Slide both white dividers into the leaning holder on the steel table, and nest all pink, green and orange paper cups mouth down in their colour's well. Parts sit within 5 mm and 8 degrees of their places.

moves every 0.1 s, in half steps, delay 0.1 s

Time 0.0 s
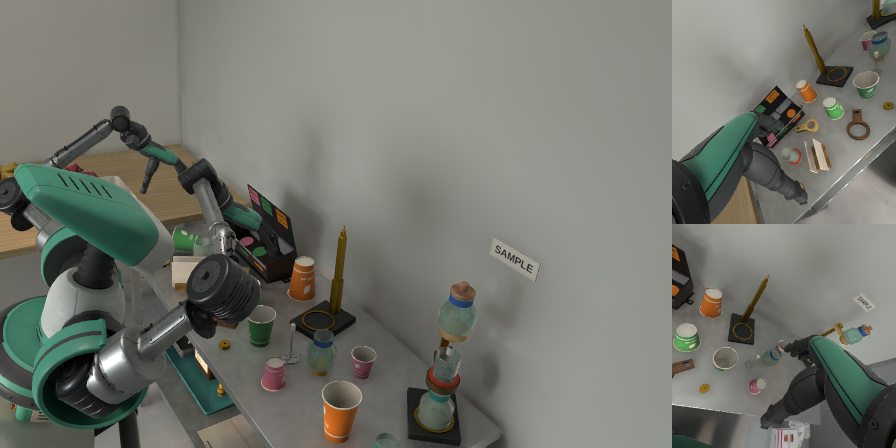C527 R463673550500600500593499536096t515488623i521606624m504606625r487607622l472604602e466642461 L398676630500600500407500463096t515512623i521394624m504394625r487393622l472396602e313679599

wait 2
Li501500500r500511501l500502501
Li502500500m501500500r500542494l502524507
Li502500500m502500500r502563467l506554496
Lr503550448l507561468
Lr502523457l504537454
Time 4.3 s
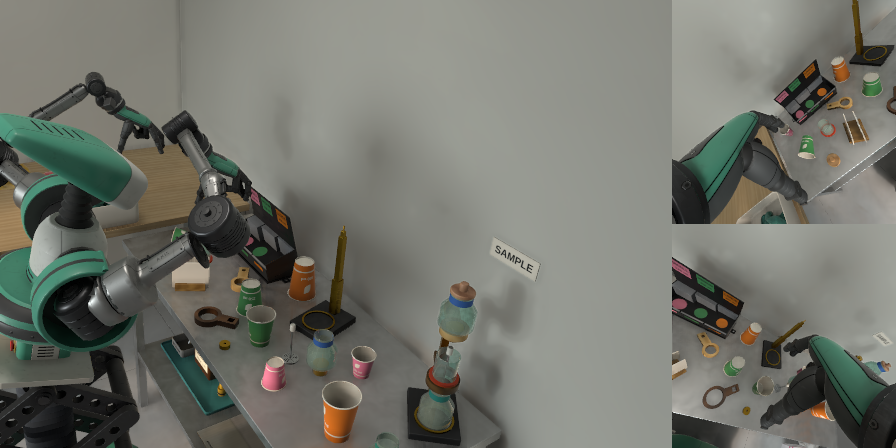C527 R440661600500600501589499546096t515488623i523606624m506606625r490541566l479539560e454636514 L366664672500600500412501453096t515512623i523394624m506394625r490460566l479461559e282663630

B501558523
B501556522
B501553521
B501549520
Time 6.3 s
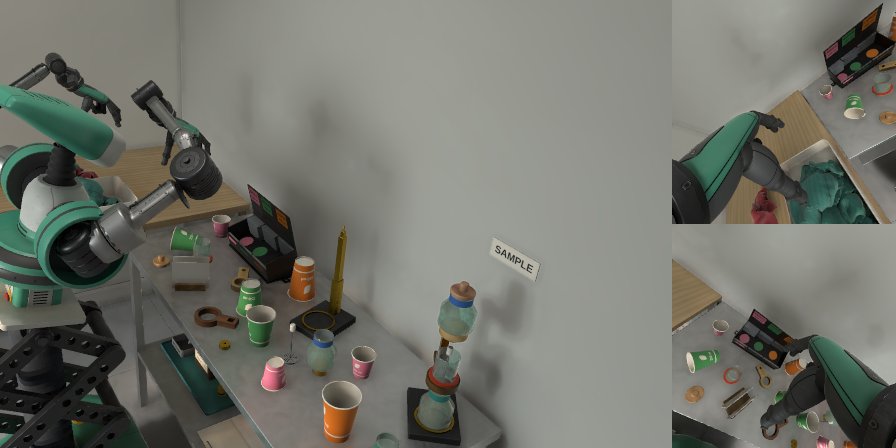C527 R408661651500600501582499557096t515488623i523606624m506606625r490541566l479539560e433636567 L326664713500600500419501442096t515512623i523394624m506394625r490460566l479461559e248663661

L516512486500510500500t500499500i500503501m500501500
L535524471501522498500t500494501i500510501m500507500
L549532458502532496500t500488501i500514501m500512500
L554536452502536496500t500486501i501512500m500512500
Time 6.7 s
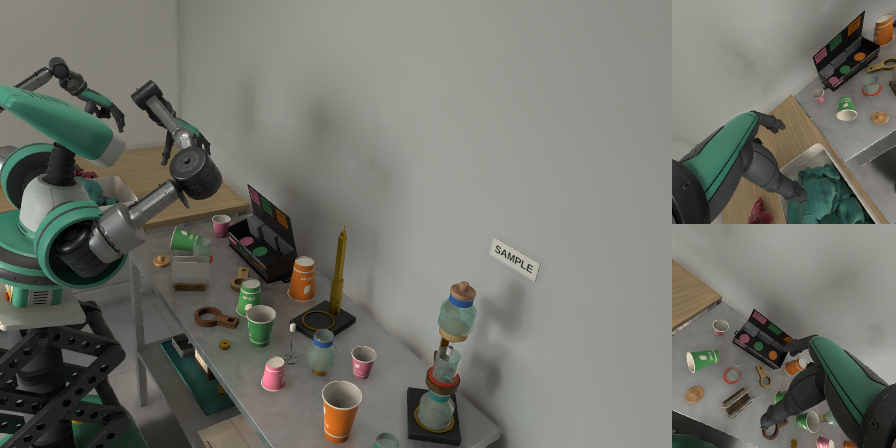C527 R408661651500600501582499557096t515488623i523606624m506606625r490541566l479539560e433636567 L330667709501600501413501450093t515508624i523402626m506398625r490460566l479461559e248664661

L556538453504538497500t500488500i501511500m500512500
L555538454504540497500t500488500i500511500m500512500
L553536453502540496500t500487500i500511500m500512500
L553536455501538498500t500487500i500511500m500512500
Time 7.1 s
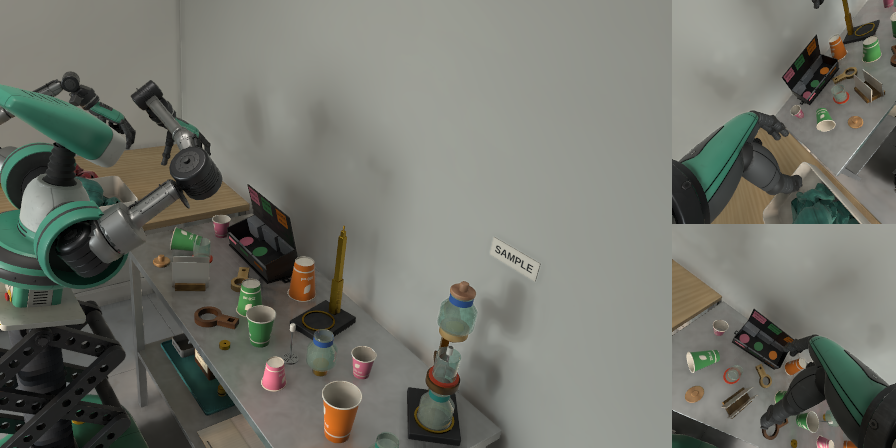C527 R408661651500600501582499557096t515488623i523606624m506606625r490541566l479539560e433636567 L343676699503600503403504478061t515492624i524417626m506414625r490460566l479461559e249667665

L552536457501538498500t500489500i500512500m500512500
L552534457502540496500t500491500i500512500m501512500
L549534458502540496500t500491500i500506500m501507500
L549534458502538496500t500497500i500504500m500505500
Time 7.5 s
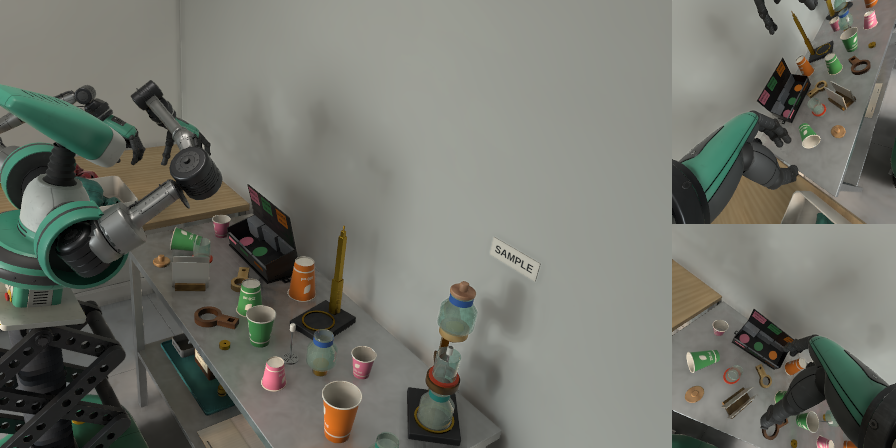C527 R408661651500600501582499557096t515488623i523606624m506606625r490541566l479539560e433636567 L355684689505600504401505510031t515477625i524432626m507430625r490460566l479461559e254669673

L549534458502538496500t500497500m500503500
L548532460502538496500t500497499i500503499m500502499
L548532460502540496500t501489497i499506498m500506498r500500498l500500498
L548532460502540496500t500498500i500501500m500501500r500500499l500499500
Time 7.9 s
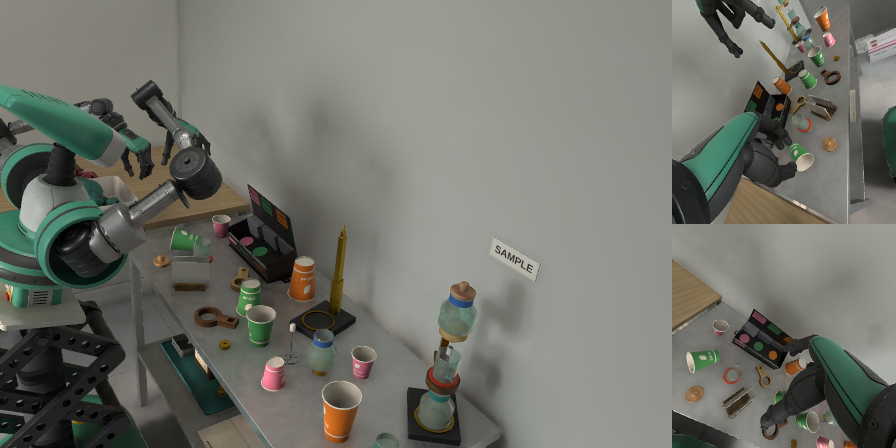C527 R408661651500600501582499557096t515488623i523606624m506606625r490541566l479539560e433636567 L365691682508600503406506535024t515473624i524435625m507433625r490460566l479461559e260670680

L548532460502538496500t500494499i500502500m500503500r500500499l500500499
L548532460502538496500t499504501i500496501m500498501r500500501l500500501
L548534460502538496500
L550534460504538497500t500504501
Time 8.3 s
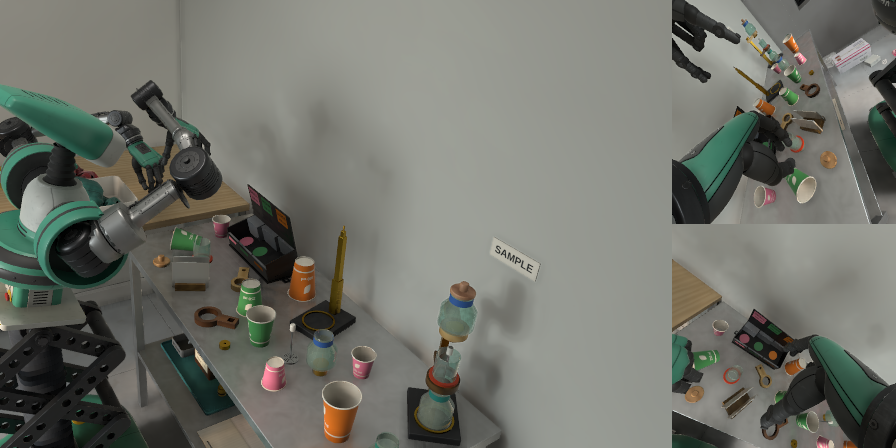C527 R408661651500600501582499557096t515488623i523606624m506606625r490541566l479539560e433636567 L377699672511599502423507563021t515471624i523435625m506435625r490460566l479461559e274673693

L551532459504540497500
L551532459502540496500
L552536457502538496500
L552536457503538495500e586522522
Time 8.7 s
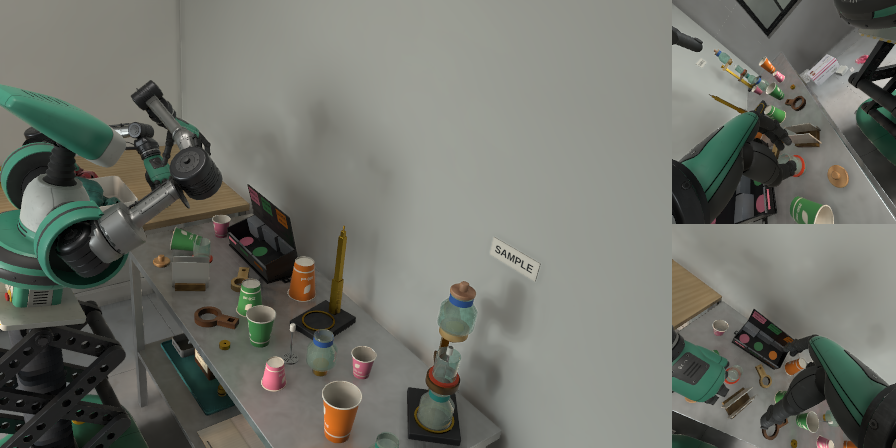C527 R408661651500600501582499557096t515488623i523606624m506606625r490541566l479539560e433636567 L388706663513599501444507583024t515472624i523434625m506434625r490460566l478461559e292679701

L553536455503540495500
L555536454502538496500
L559544452504538497500
L558552453504538497500
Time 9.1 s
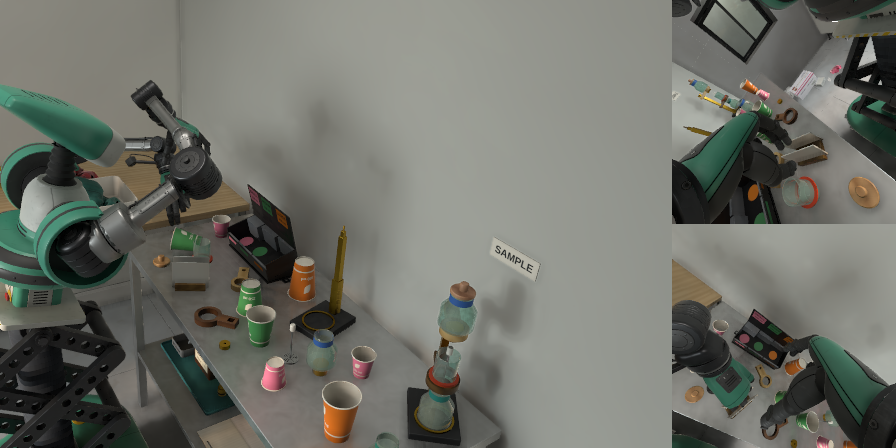C527 R408661651501600501582499557096t515488623i523606624m506606625r490541566l479539560e433636567 L401715654515599499471506595024t515472624i523434625m506434625r490460566l478461559e312685704

L544566462502530496500
L532574474502520496500e543528491
L515568485e519520494
L505550496
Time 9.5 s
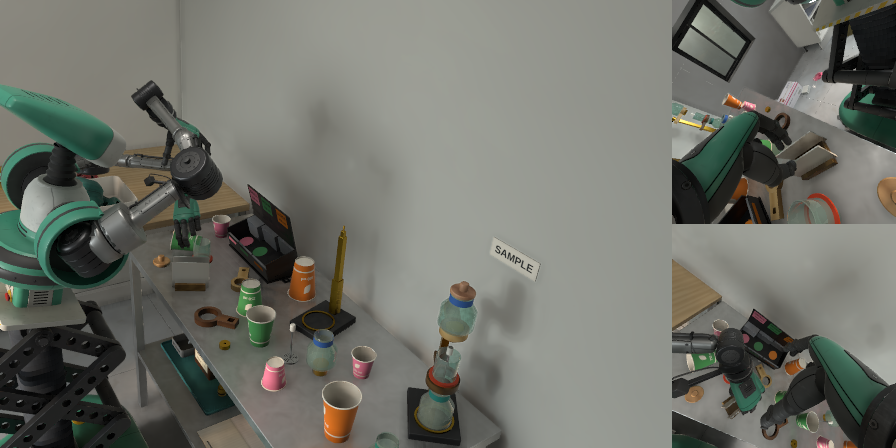C527 R408661651500600501582499557096t515488623i523606624m506606625r490541566l479539560e433636567 L408730648515599498487504599024t515472624i523434625m506434625r490460566l478461559e323691702

L500526500
L500508500500500500500
hold
hold
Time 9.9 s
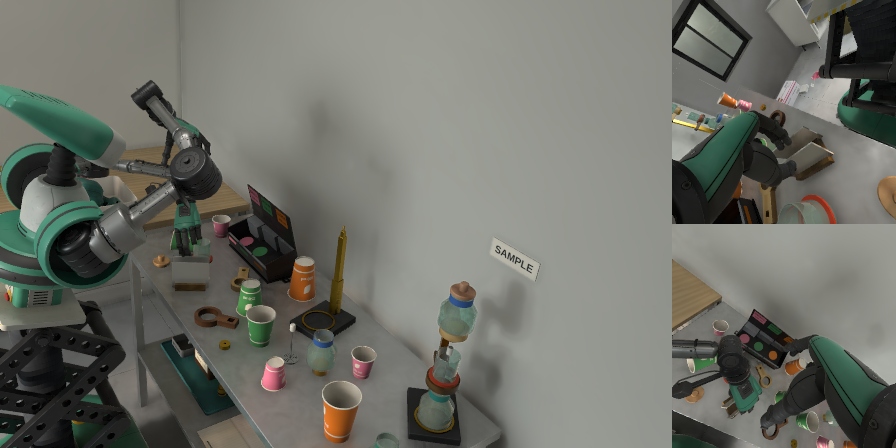C527 R408661651500600501582499557096t515488623i523606624m506606625r490541566l479539560e433636567 L408733648515599498487504599024t515472624i523434625m506434625r490460566l478461559e323692702

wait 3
L498496499
hold
L500498500
hold
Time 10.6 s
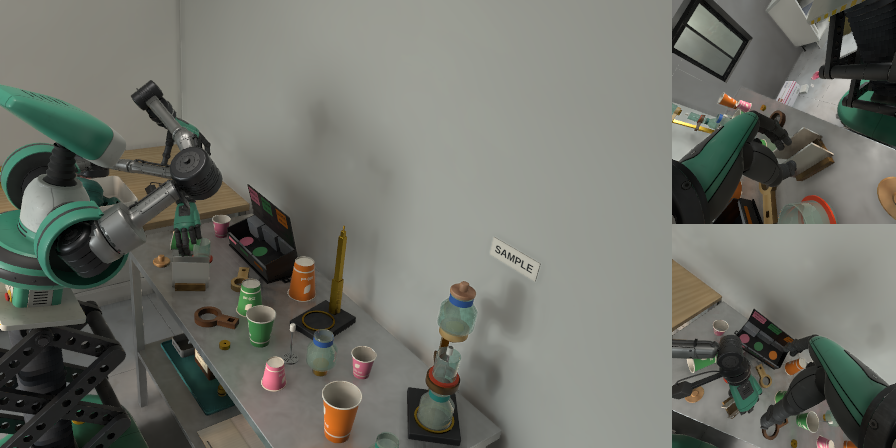C527 R408661651500600501582499557096t515488623i523606624m506606625r490541566l479539560e433636568 L408733648515599498487504599024t515472624i523434625m506434625r490460566l478461559e323692702

hold
L505518498498504499500t500495500i500505500m500505500
L513538498498508499500
L511544497t500495500i500505500m500505500
L504536500t500496500i500505500m500505500
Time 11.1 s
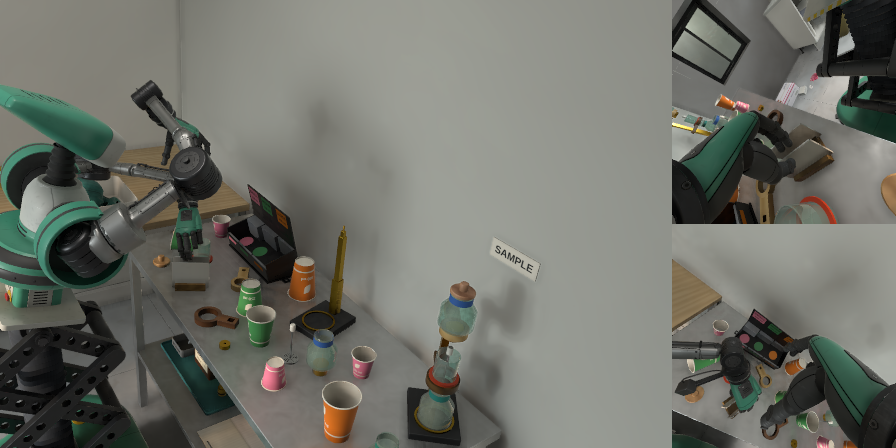C527 R408661651500600501582499557096t515488623i523606624m506606625r490541566l479539560e433636568 L410738647515599496490505599015t515468624i523438625m506438625r490460566l478461559e325694701

L498522499t500496500i500505500m500505500
Lt500496500i500506500m500505500
Lt500496500i500506500m500505500
L500498500500502500500t500496500i500506500m500505500
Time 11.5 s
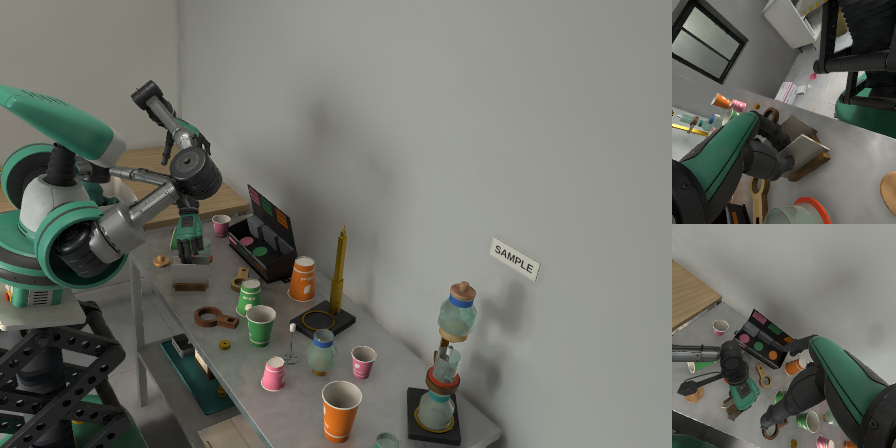C527 R408661651500600501582499557096t515488623i523606624m506606625r490541566l479539560e433636568 L410742647516599496490505599005t515464624i523444626m506444625r490460566l478461559e325696700

Lt500496500m500505500
Lt500496499i500502499m500501499
Lt501490496i499504497m499503497r500500498l500500498
Lt501484494i498507497m499506496r500500497l501500497
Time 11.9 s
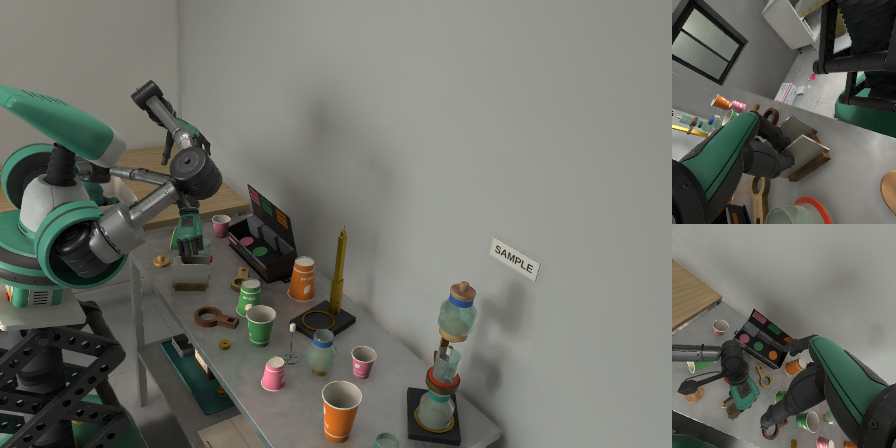C527 R408661651500600501582499557096t515488623i523606624m506606625r490541566l479539560e433636568 L410742647515599496491505599001t515462624i524447626m506447625r490460566l478461559e325696700

Li498508497
Lm500507497r500500497l501499497
Lr500500497
Ll500500498
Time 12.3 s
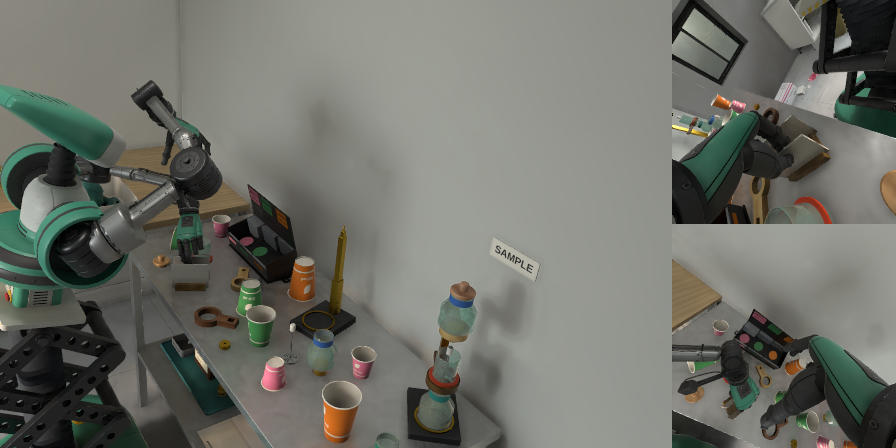C527 R408661651500600501582499557096t515488623i523606624m506606625r490541566l479539560e433636568 L410742647515599496491505599000t515461624i524447626m507447625r490460561l479460555e325696700

Lr500500497l500500498
L500496500
L500476500r500499497l500499498
L500456500
L500444500e502474505
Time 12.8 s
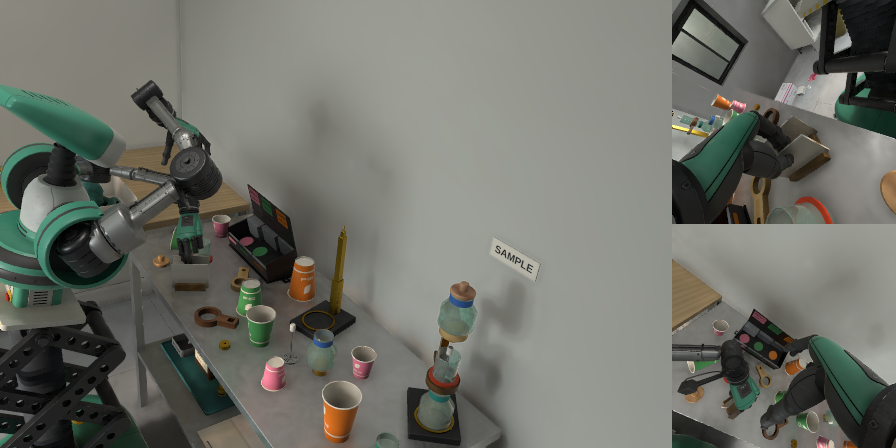C527 R408661651500600501582499557096t515488623i523606624m506606625r490541566l479539560e433636568 L410739647516599496491505599000t515461624i524447626m507447625r490460558l478459553e325695701

L501442503t502485495r500499499l500499499
L503436508501496498500
L503432515501494498500
L507428531502490496500t502485494r499499499
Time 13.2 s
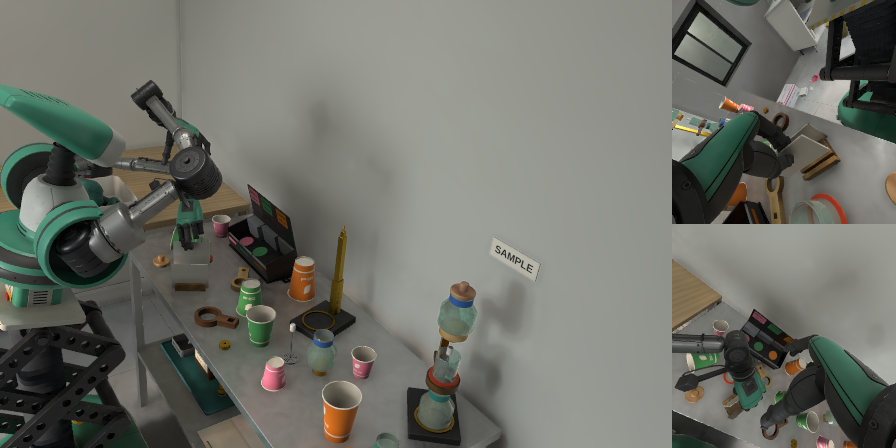C527 R408661651500600501582499557096t515488623i523606624m506606625r490541566l479539560e433636567 L410726649516599497489505599000t516461624i524447626m507447625r490459557l478458551e326689702

L510426546503486495500
L514428564504480493500
L519436577505474491500e478468507
L530452581506470488500
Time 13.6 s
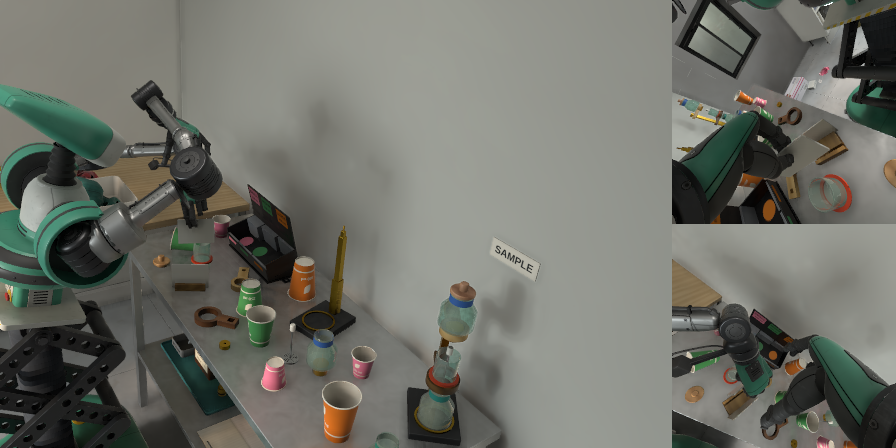C527 R408661651500600501582499557096t515488623i523606624m506606625r490541566l479539560e433636567 L412712658520598500480504598000t516461624i524447626m507447625r490458556l478458551e323685703

L541472573509466487500
L553502554509464487500
L563528539507464486500
L570552530507464486500
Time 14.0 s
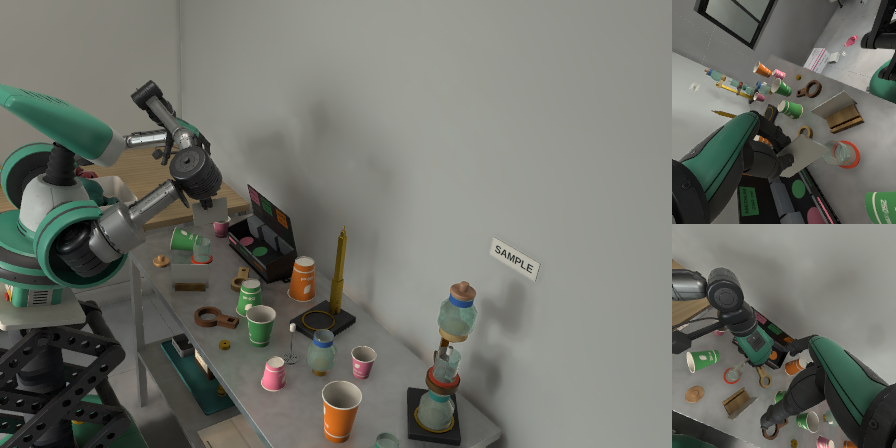C527 R408661651500600501582499557096t515488623i523606624m506606625r490541566l479539560e433636567 L422707674528595513454502589000t516461624i524447626m507447625r489458556l478458551e322683703

L573564529507466486500e521516495
L566566534506476489500e525516495
L556560540504484493500
L541548537503492495500
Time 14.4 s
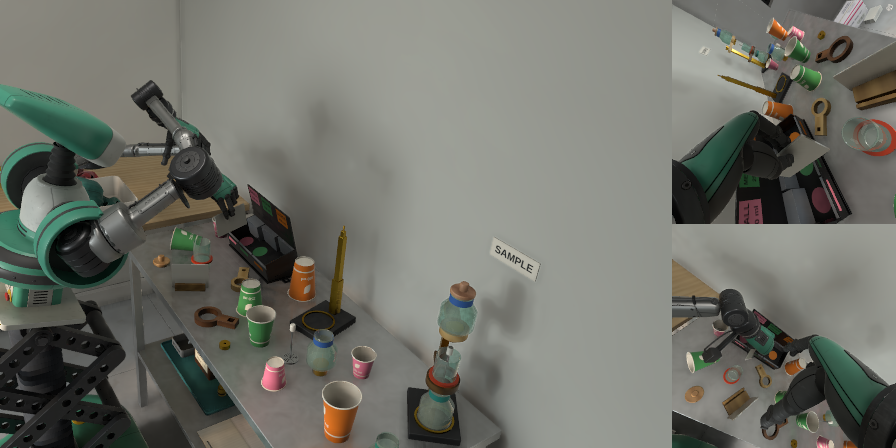C527 R408661651500600501582499557096t515488623i523606624m506606625r490541566l479539560e433637568 L437719683531592523437502578000t516461624i524447626m507447625r489458556l478458551e327686702

L527534530
L514518516
L504504505
hold
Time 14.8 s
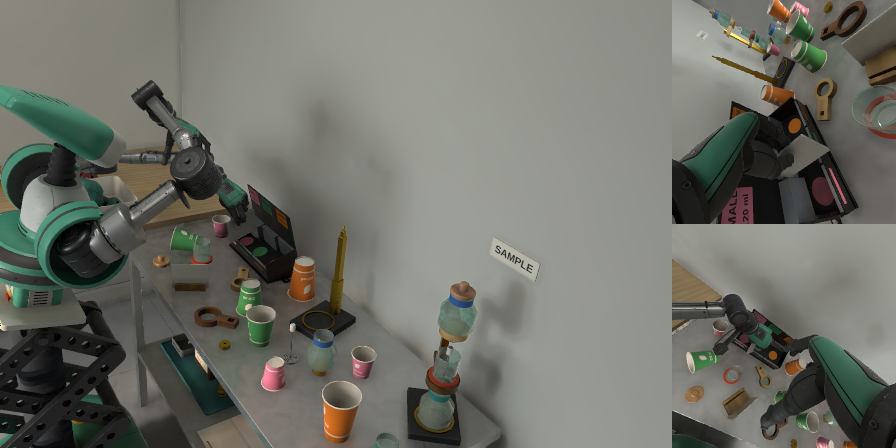C527 R408661651500600501582499557096t515488623i523606624m506606625r490541566l479539560e433636568 L442725688532592524435503576000t516461624i524447626m507447625r489458556l478458551e330689701

hold
L501498503496504495500
L501494507493506492500
L501494507495504493500
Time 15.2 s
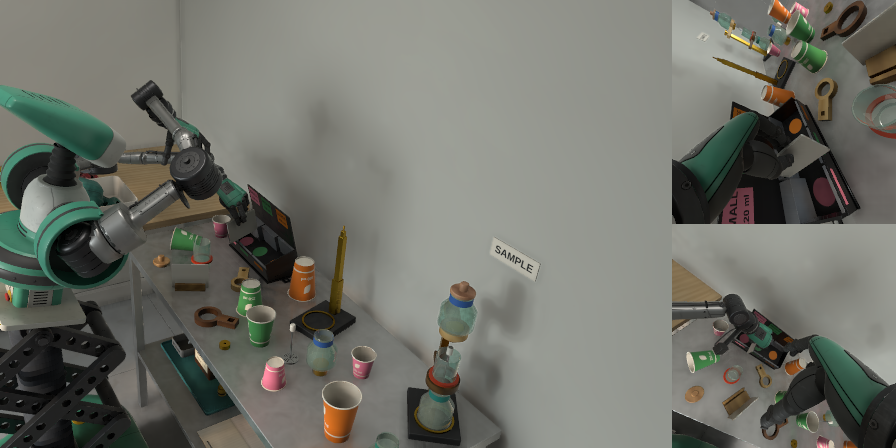C527 R408661651500600501582499557096t515488623i523606624m506606625r490541566l479539560e433637568 L442725689535591522437506577000t516461624i524447626m507447625r489458556l478458551e329689701

L501496503
L502506501
L502514501
L502514505
